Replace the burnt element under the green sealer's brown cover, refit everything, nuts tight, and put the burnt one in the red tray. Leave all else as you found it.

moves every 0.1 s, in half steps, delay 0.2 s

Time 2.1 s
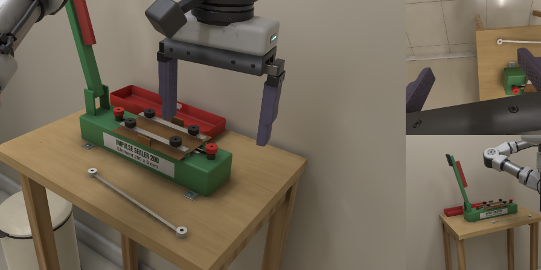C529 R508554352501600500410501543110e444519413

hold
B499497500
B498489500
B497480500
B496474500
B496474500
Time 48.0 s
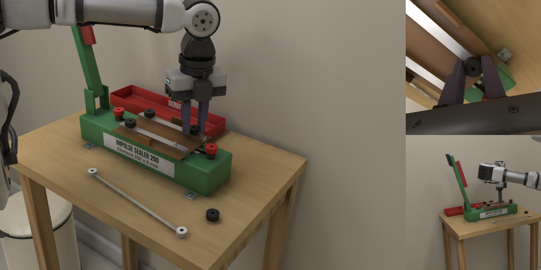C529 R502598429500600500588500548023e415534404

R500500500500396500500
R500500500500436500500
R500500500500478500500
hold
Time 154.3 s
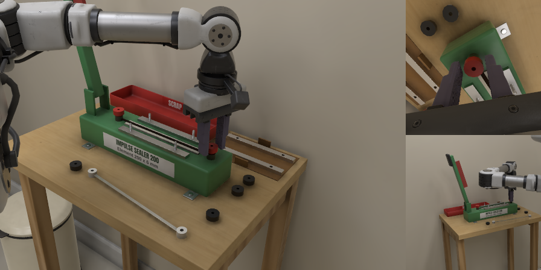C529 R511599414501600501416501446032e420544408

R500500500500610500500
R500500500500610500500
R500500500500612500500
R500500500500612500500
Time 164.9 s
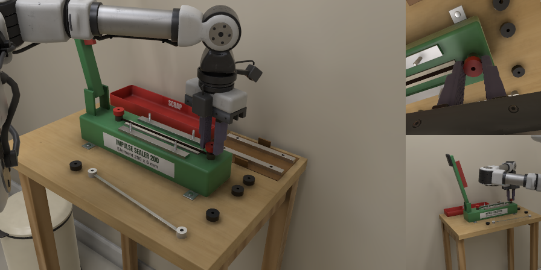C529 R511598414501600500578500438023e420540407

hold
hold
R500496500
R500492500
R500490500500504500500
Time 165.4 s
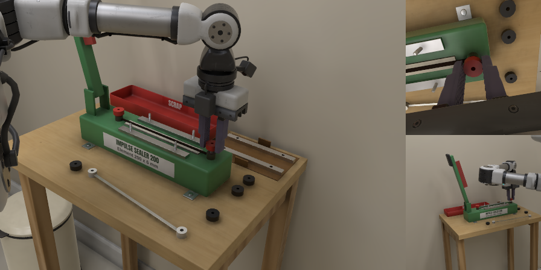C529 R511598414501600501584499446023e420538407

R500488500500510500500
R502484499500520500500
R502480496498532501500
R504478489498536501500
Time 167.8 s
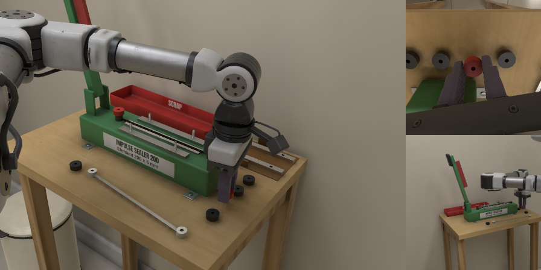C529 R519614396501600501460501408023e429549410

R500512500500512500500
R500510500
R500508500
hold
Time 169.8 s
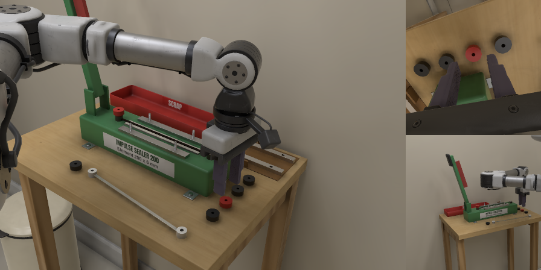C529 R518606396501600501434501425036e428546410

R436470558498530501500
R425490567500530500500
R421498568500530500500e429516473
R421500568500530500500e437518473
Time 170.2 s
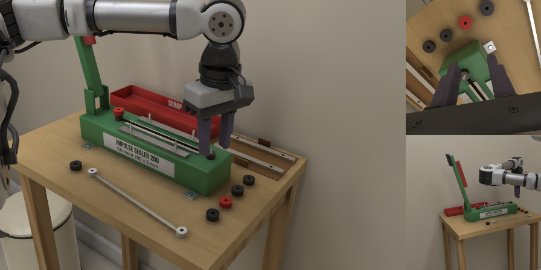C529 R510592405501600500419501442036e418540407

R424500568500532500500e441512472
R424500568501532502500e447510473
R422502569501530502500
R422500569500530500500
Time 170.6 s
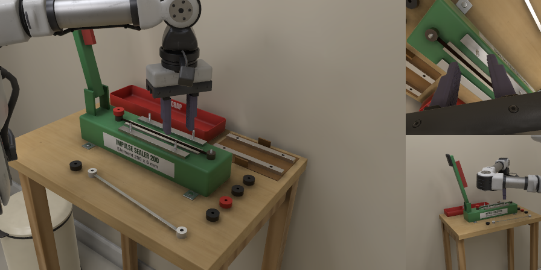C529 R495591418502600500409502459036e404543401

R424500568500530500500
R430500563501532502500
R435502557501532502500
R444504548501530502500
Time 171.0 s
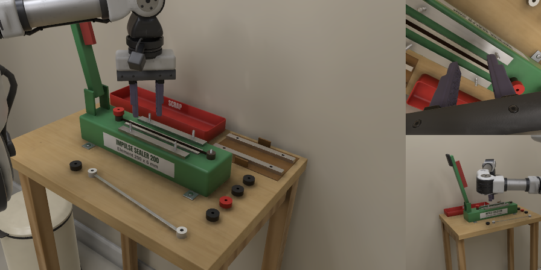C529 R478591433502600500402502481036e394545395

R456504538500530500500
R472506526500530500500
R484510515501528502500
R492508506501518502500
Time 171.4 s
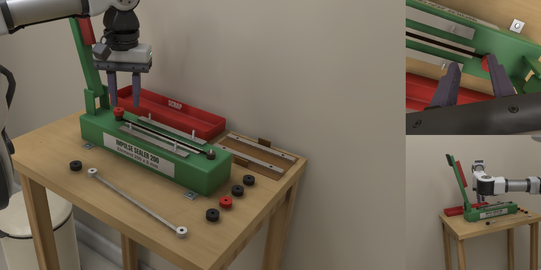C529 R464592446501600500400501508036e391546393

hold
hold
hold
hold
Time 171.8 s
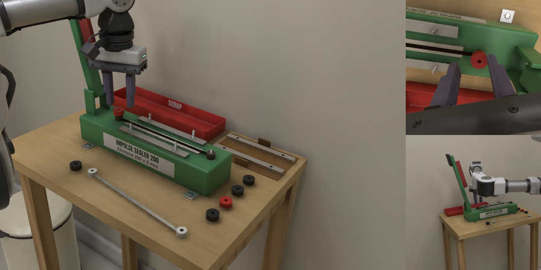C529 R462593448501600501402501521036e390546392

R497514502
R493528508499500498500
R492530509
R495522506
R497512502
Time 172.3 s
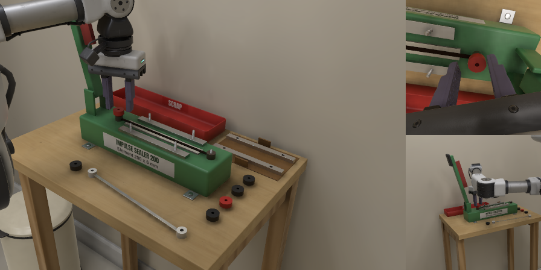C529 R461597449501600500402501521036e390548392

hold
hold
R500500500500500500464
hold
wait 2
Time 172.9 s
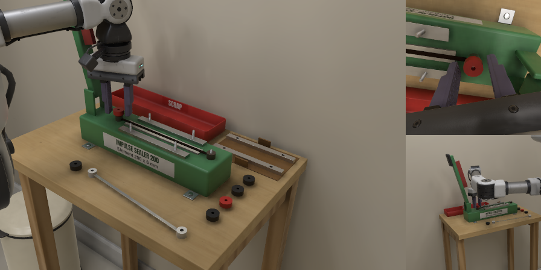C529 R460599450501600500402501521036e390550392

hold
hold
R500500500500498500500
R500500500500486500500
R500500500500470500500
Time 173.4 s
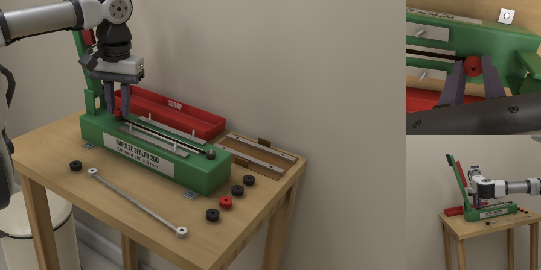C529 R460599450501600500402501521022e390550392

R500500500500440500500
R500500500500412500500e501504502
R500500500500400500500
R500500500498398501500
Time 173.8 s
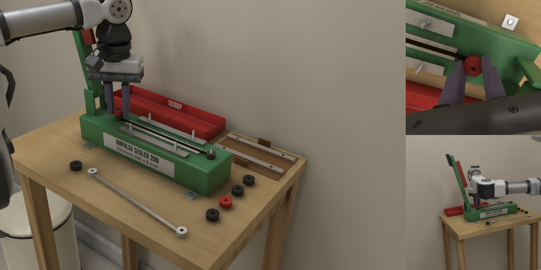C529 R460599450501600500400501505022e389549392

R500500500498398501500
R500500500500398500500
R500500500500398500500
R500500500498398501500e502504503
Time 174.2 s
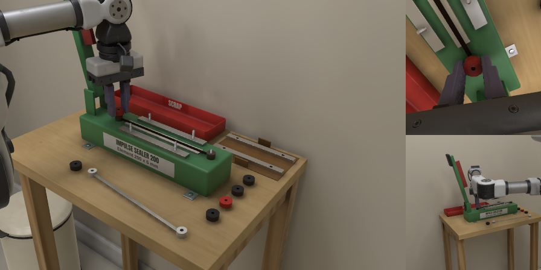C529 R460599450501600501430501429022e389549392

R501500502498398501500
R501500502500398500500
R501500502500398500500
R501500502500398500500
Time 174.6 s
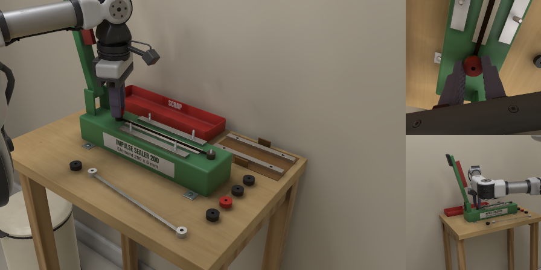C529 R460599450501600501500501400022e389550392

R501500502500398500500
R501500502500398500500
R501500502500398500500
R501500502500398500500
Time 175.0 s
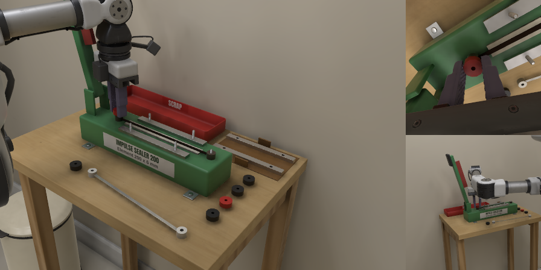C529 R460599450501600501569500428022e389549392

R501500502498398501500
R501500502498398501500e500504500
R501500502500398500500
R501500502500406500500
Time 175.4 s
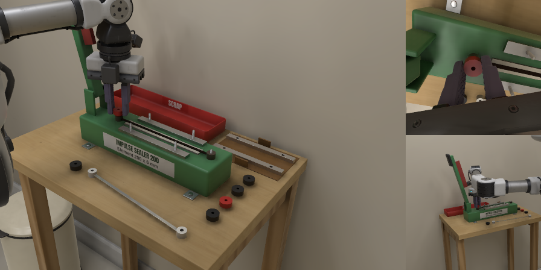C529 R460599450501600501600499496022e390548392

R501500502500440500500
hold
hold
hold
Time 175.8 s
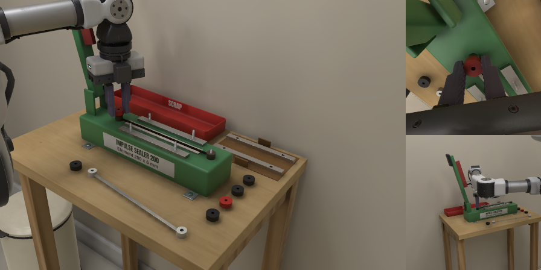C529 R460599450501600500582499557022e390548392

R500500500500500500510
R500500500500500500509
hold
hold
hold
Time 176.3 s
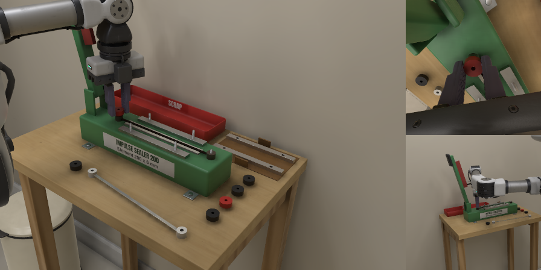C529 R460599450501600500581499558029e390548392

hold
R500500500500524500500
R500500500500564500500
R500500500500592500500
R500500500500600500500
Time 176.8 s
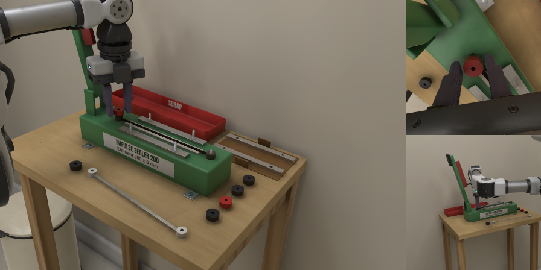C529 R460599450501600500585499552031e390548392

R500500500500602500500
R500500500500602500500e500508500
R500498500500602500500
R500500500500602500500
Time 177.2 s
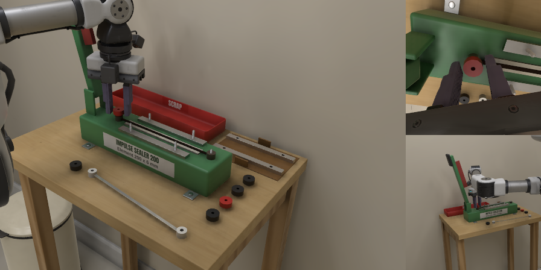C529 R460599450500600500598500482031e390548392

R500500500500600500500
R500500500499600498500
R500500500499602498500
R498500501500602500500
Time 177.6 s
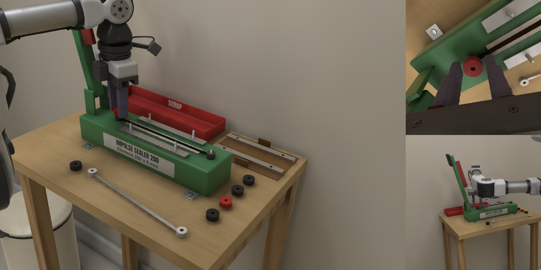C529 R460599450500600501559501419031e390549392

R500500500500602500500
R500500500500602500500
R500500500500602500500e501512502
R500500500500600500500
